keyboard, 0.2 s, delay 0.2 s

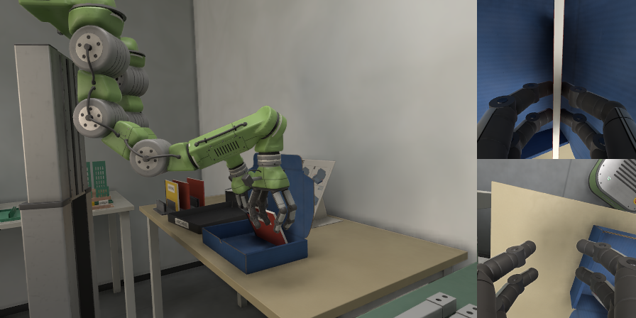R 76 227 794, 1 100 0, -68 0 73, 46, tips 18 -31 147, 18 31 147, -18 31 147, -18 -31 147. L 56 260 1076, 37 91 20, 80 -42 43, 1, tips 18 8 145, 18 -9 146, -18 -9 146, -18 9 146. Base. Camera 388, 0 7 100, 100 4 0

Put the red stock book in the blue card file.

L> a10 f8 s5 z5 thumb 0 1 0 index 0 -2 0 middle 0 -2 0 ring 0 2 0
